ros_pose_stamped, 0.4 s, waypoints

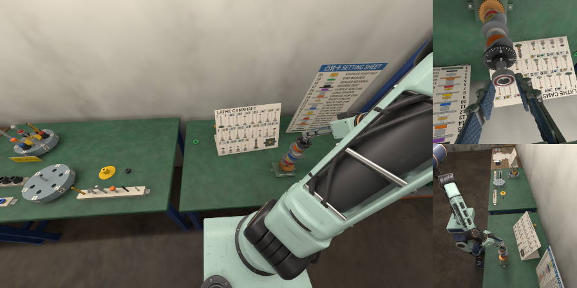R 403 -309 347, 58 18 -80, -30 95 -1, 40. Base. Camera -4 130 805, 62 -4 -78, -6 -100 0
pose: {position: {x: 0.4027, y: -0.3087, z: 0.3474}, orientation: {x: -0.144, y: 0.937, z: 0.046, w: 0.314}}
gripper: {position: 0.0396}
base: {forward: 0.0000, left: 0.0000, turn_left: 0.000}

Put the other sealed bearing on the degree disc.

pose: {position: {x: 0.4032, y: -0.3079, z: 0.3270}, orientation: {x: -0.145, y: 0.938, z: 0.045, w: 0.313}}
gripper: {position: 0.0010}
base: {forward: 0.0000, left: 0.0001, turn_left: 0.000}
